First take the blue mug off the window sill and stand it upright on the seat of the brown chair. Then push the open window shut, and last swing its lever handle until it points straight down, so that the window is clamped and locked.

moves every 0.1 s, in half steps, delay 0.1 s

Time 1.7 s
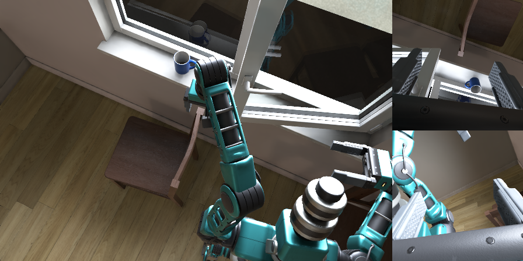C570 R594692297405514527530541586094e675752287 L512698333500600500403500526094e531679272

hold
R500502500 L500502500
R500510500e500510500 L500510500e500510500
R500518500e500518500 L500518500e500520500
R500526500e500526500 L500526500e500528500
R500534500e500534500 L500534500e500534500
R500544500e500544500 L500544500e502540498
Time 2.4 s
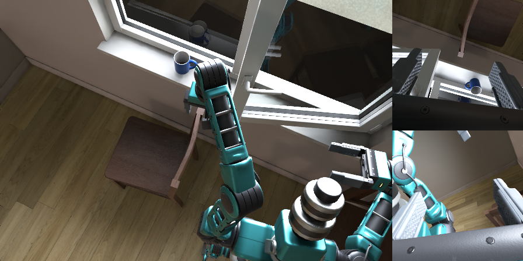C570 R594696297405514526530541586094e675756287 L512702333500600500403500526094e531683271

R500550500e502548498 L502550500e504542496
R500550500e502548498 L502550500e504542496
R500542500e500542500 L500542500e500542500
R500542500e500542500 L498542500e500542500
R500542500e500542500 L498544500e500542500
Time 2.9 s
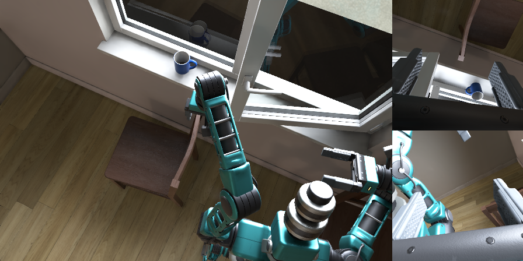C570 R594708297405514527530541586094e675768287 L512715333500600500403500526094e532694271

R500542500e500542500 L500542500e500542500
R500540500e500540500 L500538500e498542502
R500540500e500540500 L500538500e498542502
R500542500e500542500 L500542500e500542500
R500540500e498540502 L500542500e500540500
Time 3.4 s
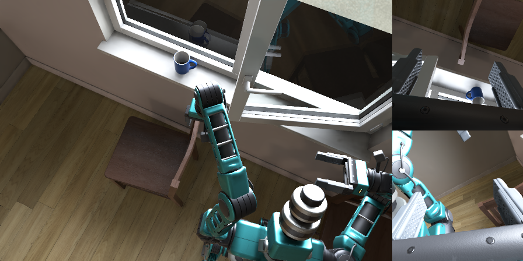C570 R594721297405514526530541586094e675783287 L512728333500600500403500526094e532708271

R500540500e500540500 L500542500e502540500
R500540500e500540500 L500540500e500540500
R500542500e500542500 L502540500e500540500
R500540500e500540500 L500538500e500540500
R500540500e500538500 L500540500e500540500
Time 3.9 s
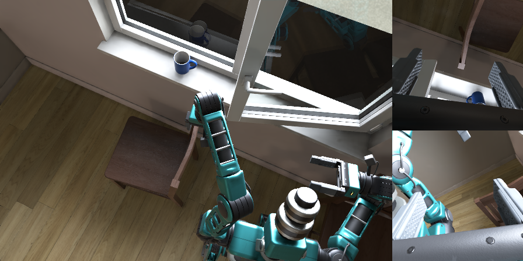C570 R594732297405514527530541586094e675792287 L512738333500600500403500526094e532717271

R500540500e500540500 L500540500e500540500
R500538500e500538500 L500538500e498540502
R500538500e500538500 L500538500e500540500
R500538500e500538500 L500538500e500540500
R500538500e500538500 L500540500e500540500
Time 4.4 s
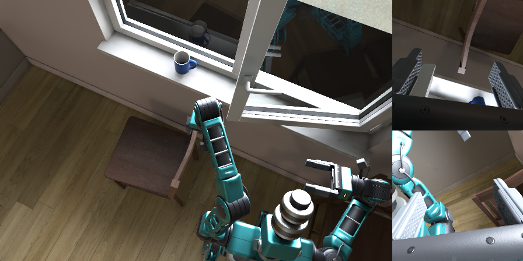C570 R594743297405514526530541586094e675803287 L512749333500600500403500526094e532728271

R500540500e500540500 L500540500e500540500
R500542500e500542500 L500540500e500540500
R500540500e500540500 L500540500e500540500
R500534500e498534502 L500536500e498540502
R500526500e496528504 L500526500e493540505
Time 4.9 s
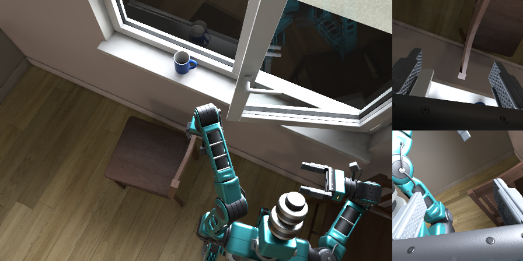C570 R594754297405514527530541586094e675814287 L512760333500600500403500526094e532739271

R500518500 L500518500e495528506
R500508500
hold
hold
hold
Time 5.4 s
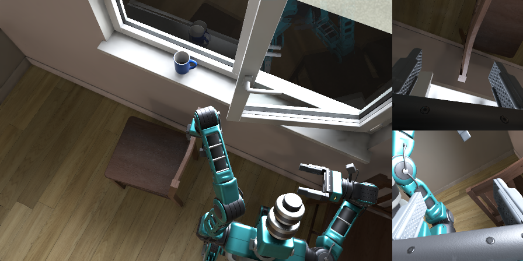C570 R594758297405514526530541586094e675818287 L512764333500600500403500526094e531745272

hold
L495508510500500500460
L490516521500500500460e504506518
L482528541500500500460e509512539
L475536558502500502460e509518557
L465544573503502508460e514526570
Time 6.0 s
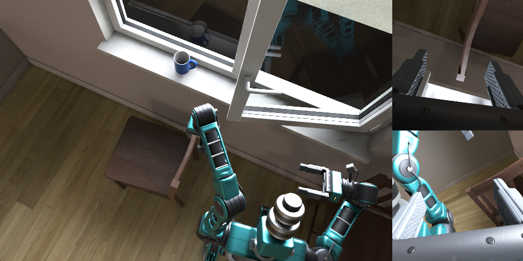C570 R594758297405514527530541586094e675818287 L510767338500600500403500526077e532746276

L458548585507506517462e519534576
L458548589508510523500
L458546587505514529500
L459540581505518531500
L465536575505520531500
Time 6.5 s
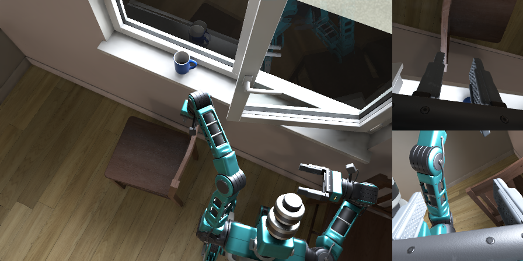C570 R594758297405514527530541586094e675818287 L499780360484599505407483532032e534755295

L470530566503522530500
L473524560501524530500
L473522556499524530500
L477518552499524528500
L480516548500526526500e507516515
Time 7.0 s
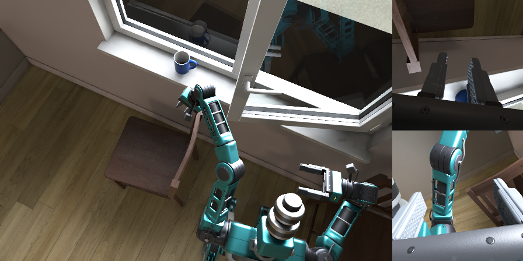C570 R594758297405514527530541586094e675818287 L490788378458590512424458550030e535763306

L482514545500526526500e509512511
L482514545500526526500e511514511
L486512545498528526500
L486512541498528526500
L486510539500526526500
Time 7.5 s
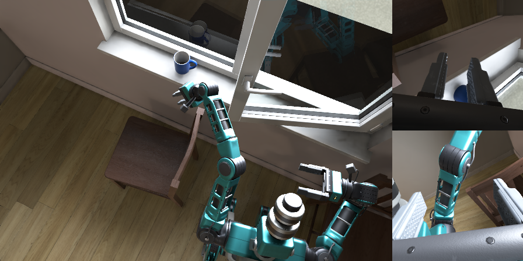C570 R594758297405514527530541586094e675818287 L485792391442578523452444567030e538768310

L488510539500528524500
L490510539498528524500
L492510539498528524500
L495510538498528524500
L497510536498528524500
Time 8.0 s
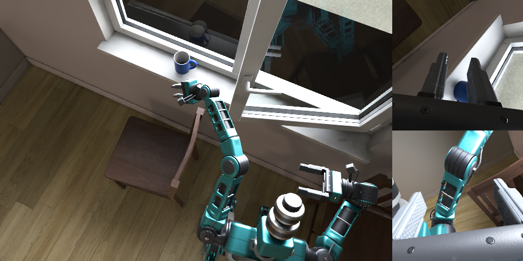C570 R594758297405514527530541586094e675818287 L482795402433564539485438577030e541771311

L499510536498530524500
L501514536498530522500
L503514534500528522500e502500498
L505514533500530522500e502500498
L505514533498530522500e502502500
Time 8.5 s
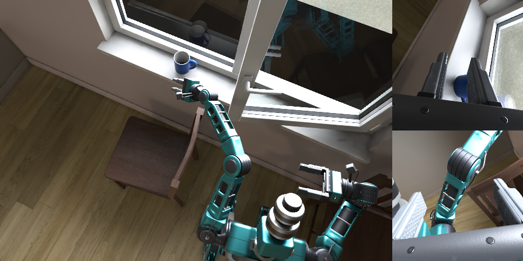C570 R594758297405514526530541586094e675818287 L481798412434550556521440577030e543773312

L507516531498530522500e500504504
L509516531500530522500e498502504
L513516529500530522500
L513516529500530522500
L516518528500530522500
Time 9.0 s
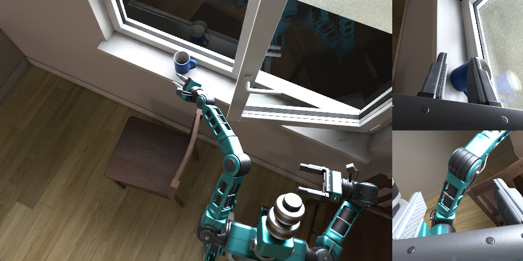C570 R594758297405514526530541586094e675818287 L484803421445536575557451566030e543773313

L516518528500530522500
L520518526498530520500
L520518524498530520500
L522518524500530520500
L524522524500532520500
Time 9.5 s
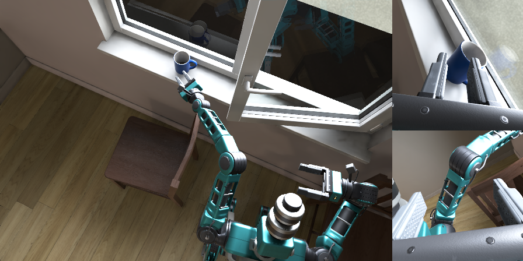C570 R594758297405514526530541586094e675818287 L488807428460528587580464548030e539774315

L524522522500532520500e481510512
L526522520502530520500
L530524521502530520500e496524518
L530524521500530520500e500528520
L530526519500530520500e504536520
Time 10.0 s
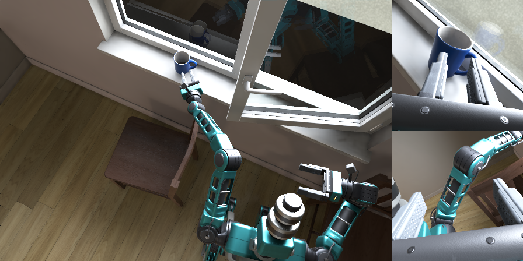C570 R594758297405514527530541586094e675818287 L496814435485521597597483519030e535779320

L535526517500530518500e506540521
L531524515501526516500e508538519
L525518512501520512500e509536517
L519514508501514508500e507528511
L514510505501508506500e505520509
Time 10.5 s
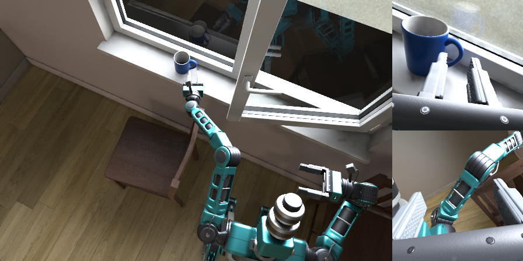C570 R594758297405514526530541586094e675818287 L504820439504521598600497497030e537787324

Le504510504
hold
hold
hold
L499504506
L499510514e497522510
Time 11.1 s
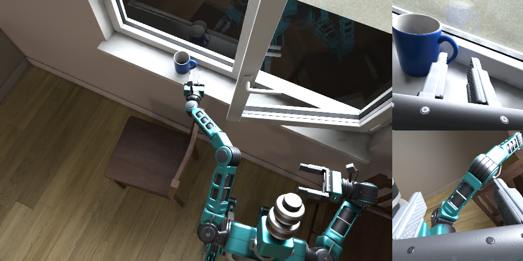C570 R594758297405514527530541586094e675818287 L505821440507520598600500493030e537790325

L500518524e495536516
L501522532e484540519
L501522538
L500518540
L501512536
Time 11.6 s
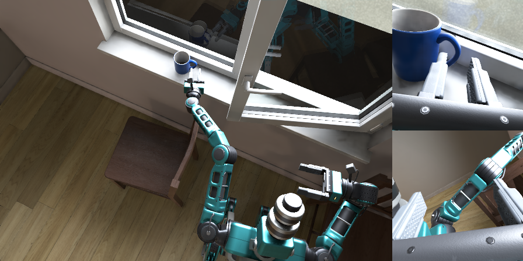C570 R594758297405514527530541586094e675818287 L506826447507520598600500493030e534799329

L501506528
L502502518e483526511
L501502512e491522505
Le496512502
L500500502
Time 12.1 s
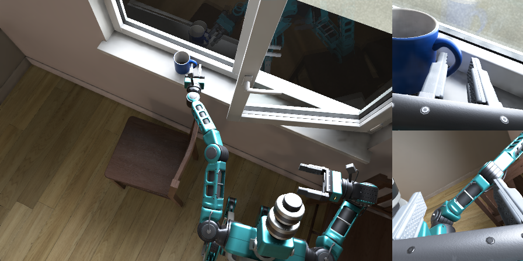C570 R594758297405514526530541586094e675818287 L506828454507520598600500493030e527806331

hold
hold
L500502504
L501502508
L503504514
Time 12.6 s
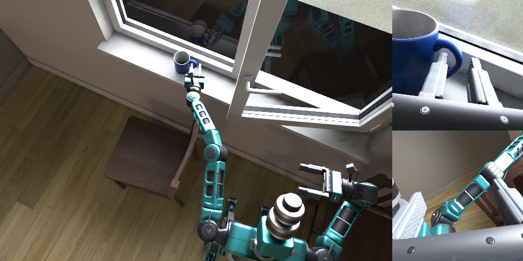C570 R594758297405514527530541586094e675818287 L506828454507520598600500493030e526807332

L501502516
L501502512
L499500508
hold
hold
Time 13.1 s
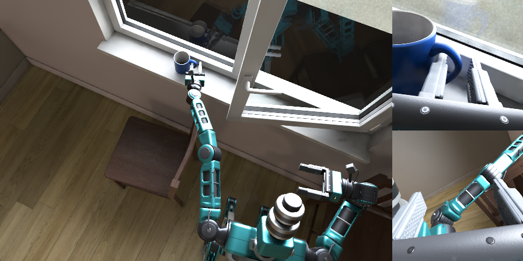C570 R594758297405514526530541586094e675818287 L506829458506520598600500493030e519812333

L502500500500502500500
L502500500500502500470
hold
hold
hold
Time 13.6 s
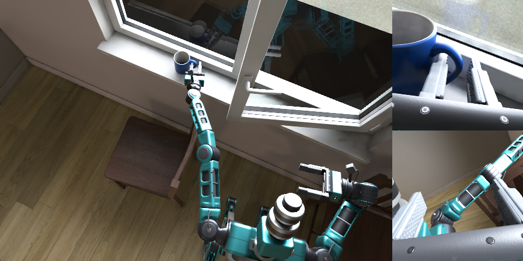C570 R594758297405514526530541586094e675818287 L506829458507520598600500492025e519813333

hold
hold
hold
hold
L500496498
L498490496
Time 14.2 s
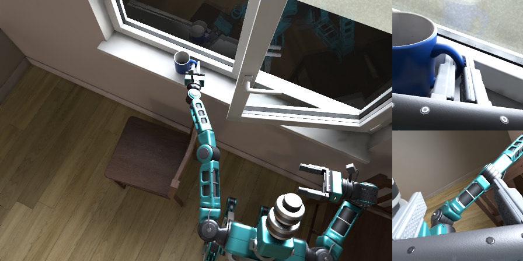C570 R594758297405514526530541586094e675818287 L506828458507520598600501493014e519812333

L495476491
L493464487
L489460483
L489466483
L489476487
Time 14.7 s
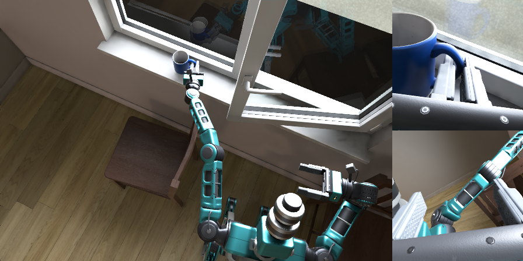C570 R594758297405514526530541586094e675818287 L505823455508521598600499492014e523806332

L493484491
hold
hold
hold
L494492495
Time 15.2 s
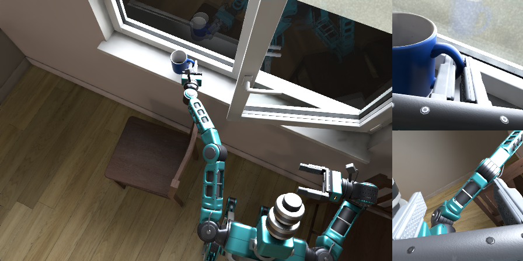C570 R594758297405514526530541586094e675818287 L503819453508520598600499492014e525802331

L489484487
L480472476
L473462465
L460450452
L453442440
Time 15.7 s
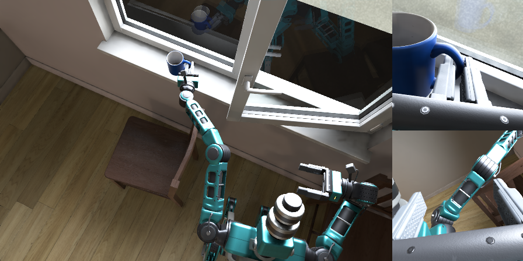C570 R594758297405514526530541586094e675818287 L498813447507520598600499493014e528796329

L450442431e509436471
L450444427e503436468
L452446425500502502500
L451450421
L451456417502502504500
